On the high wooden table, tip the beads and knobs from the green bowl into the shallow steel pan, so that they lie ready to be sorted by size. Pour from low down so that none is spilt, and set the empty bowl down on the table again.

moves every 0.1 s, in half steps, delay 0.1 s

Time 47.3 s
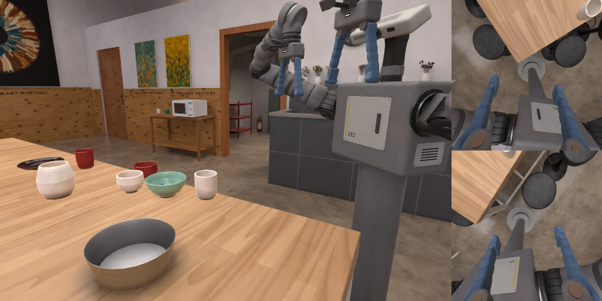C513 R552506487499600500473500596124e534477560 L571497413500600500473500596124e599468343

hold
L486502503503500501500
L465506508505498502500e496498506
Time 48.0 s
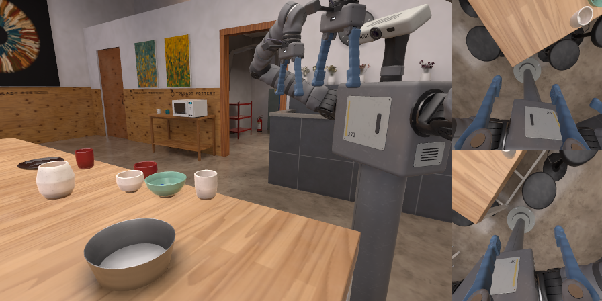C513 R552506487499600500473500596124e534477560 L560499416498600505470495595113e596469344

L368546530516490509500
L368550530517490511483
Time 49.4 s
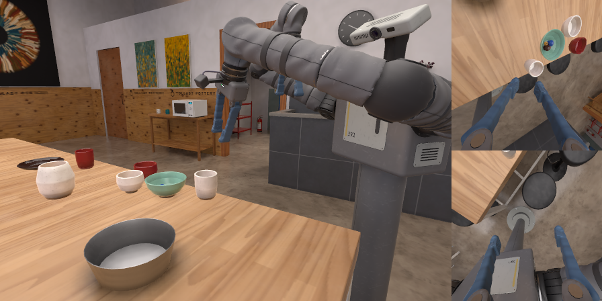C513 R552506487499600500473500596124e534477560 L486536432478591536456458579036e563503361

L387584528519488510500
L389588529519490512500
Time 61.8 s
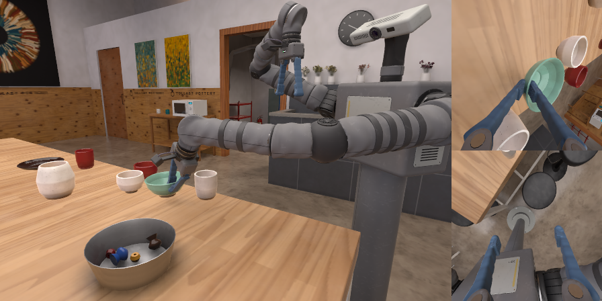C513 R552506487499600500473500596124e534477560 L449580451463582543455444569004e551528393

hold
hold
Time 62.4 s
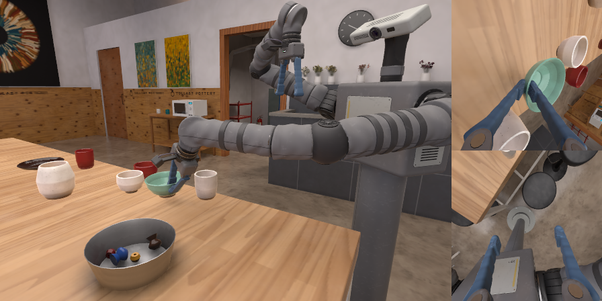C513 R552506487500600500473500596124e534477560 L449581451463582543455443569004e552529392

hold
hold
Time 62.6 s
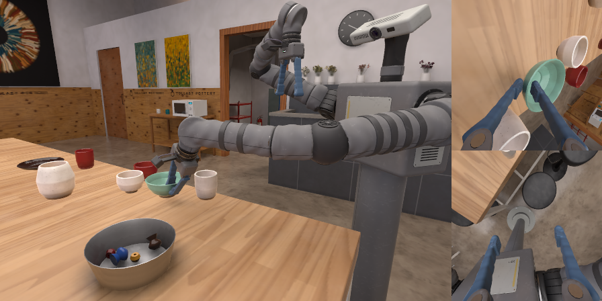C513 R552506487500600500473500596124e534477560 L449581451463582544455443569036e552529392

hold
L505490496
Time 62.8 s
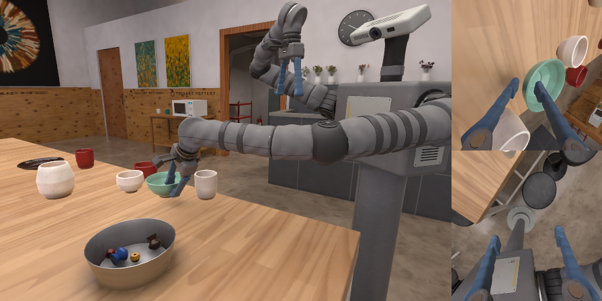C513 R552506487500600500473500596124e534477560 L449581451463582544455443569036e551529392

L511472488
L519446476
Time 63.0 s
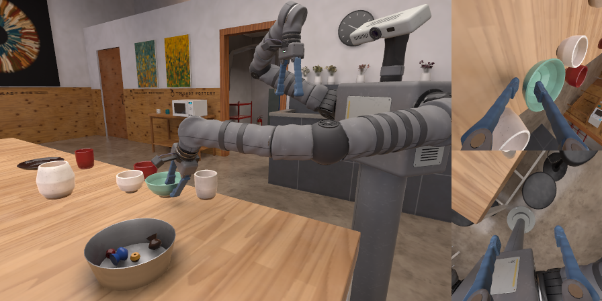C513 R552506487500600500473500596124e534477560 L450580451463582544455443569036e552529392

L529418468
L542398462499500498525
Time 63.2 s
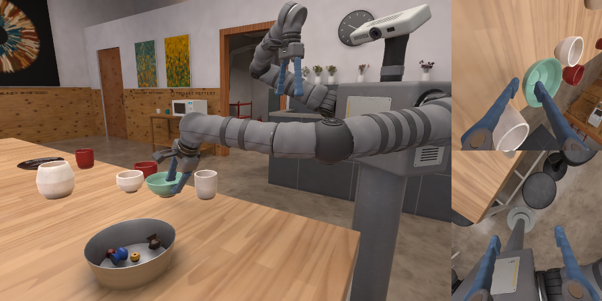C513 R552506487500600500473500596124e534477560 L451576448462582543455443569036e552528389

L552386460
L561386463499500498540
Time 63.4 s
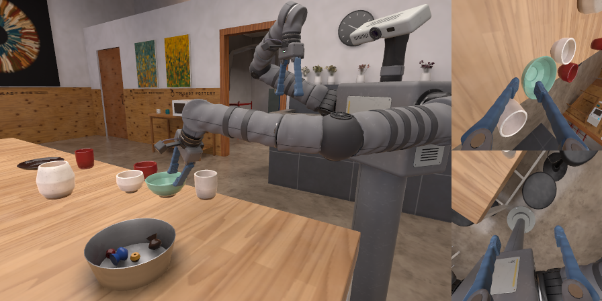C513 R552506487500600500473500596124e534477560 L455565445462582543455443569036e554522379

L571390468500500500540
L574404476500502500540
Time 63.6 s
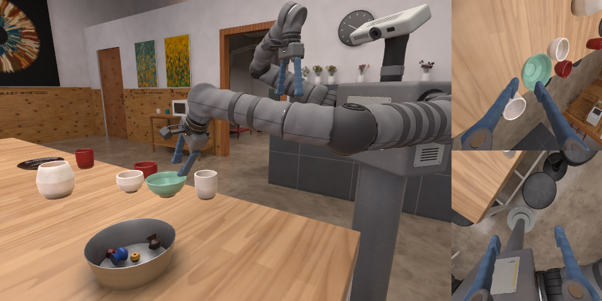C513 R552506487500600500473500596124e534477560 L459558442462582543455443569045e555519376

L568424482499502498540
L549448489501502497540
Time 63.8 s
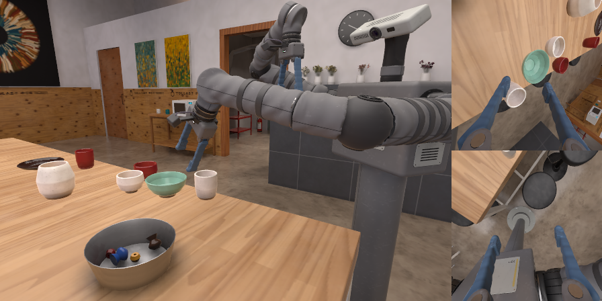C513 R552506487500600500473500596124e534477560 L466549440462582543456443569076e559514367

L530472494501500497540
L514488497501500497540
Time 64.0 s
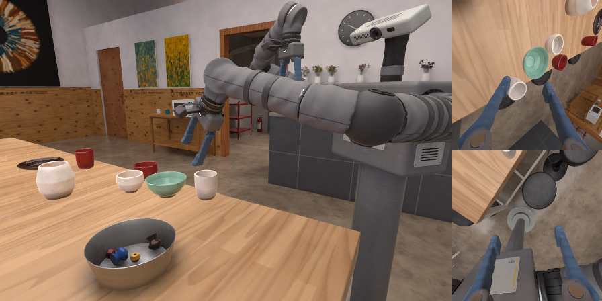C513 R552506487500600500473500596124e534477560 L469546439462582543455443569076e560513365

L504496499499500498540
L501500502500502500527
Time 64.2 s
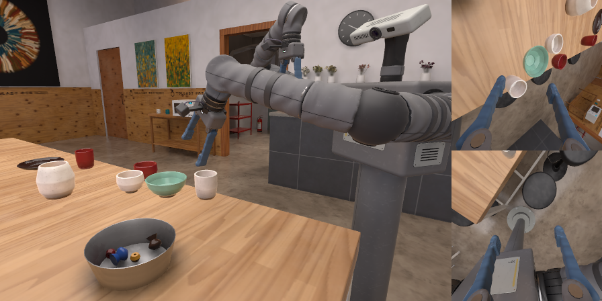C513 R552506487500600500473500596124e534477560 L470545439463582543455443569111e561512364

L501500502
L500500500500500500500
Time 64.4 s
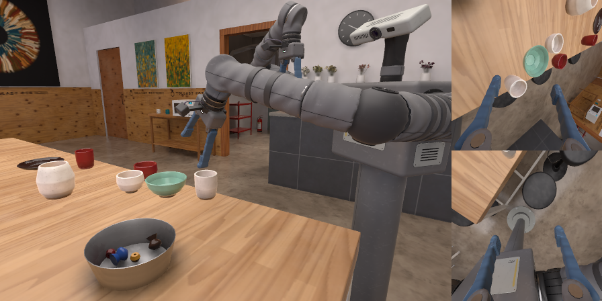C513 R552506487500600500473500596124e534477560 L470545439463582543455443569116e561512364

hold
hold
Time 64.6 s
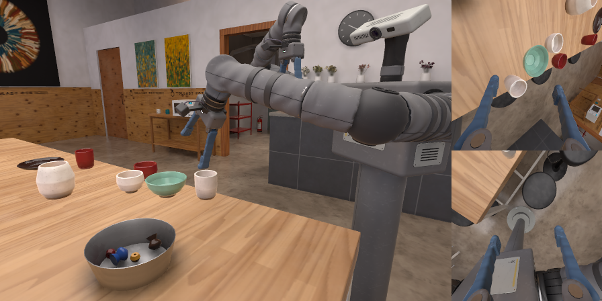C513 R552506487500600500473500596124e534477560 L470545439463582543455443569124e561512364

hold
hold
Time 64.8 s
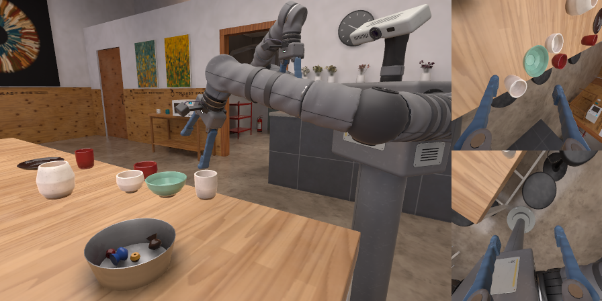C513 R552506487500600500473500596124e534477560 L470545439463582543455444569124e561512364

hold
hold
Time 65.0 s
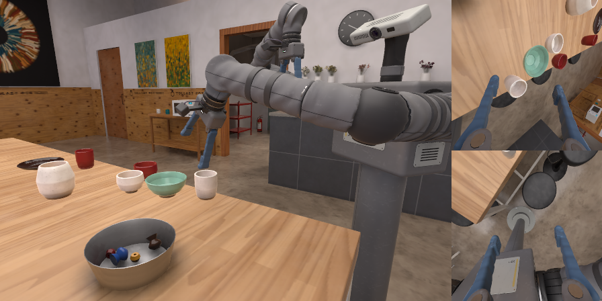C513 R552506487499600500473500596124e534477560 L470545439463582543455444569124e561512364

hold
hold
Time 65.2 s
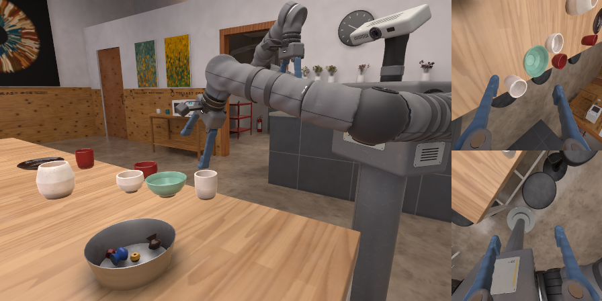C513 R552506487499600500473500596124e534477560 L470545439463582543455444569124e561512364

hold
hold
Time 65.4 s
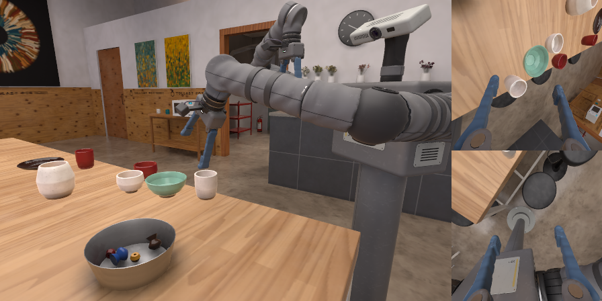C513 R552506487499600500473500596124e534477560 L470545439463582543455444569124e561512364

hold
hold
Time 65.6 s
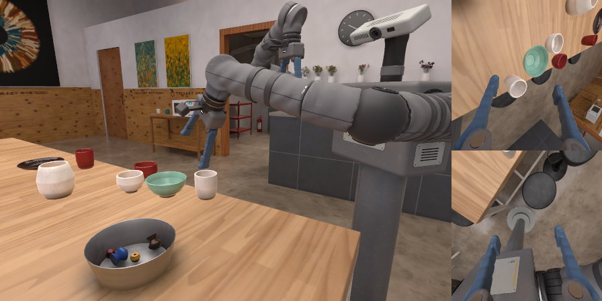C513 R552506487500600500473500596124e534477560 L470545439463582543455444569124e561512364

hold
hold
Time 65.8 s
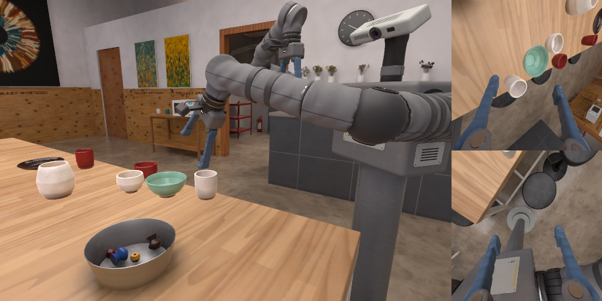C513 R552506487500600500473500596124e534477560 L470545439463582543455444569124e561512364

hold
hold
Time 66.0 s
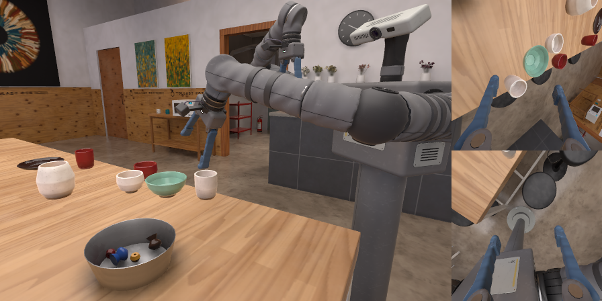C513 R552506487500600500473500596124e534477560 L470545439463582543455444569124e561512364

done
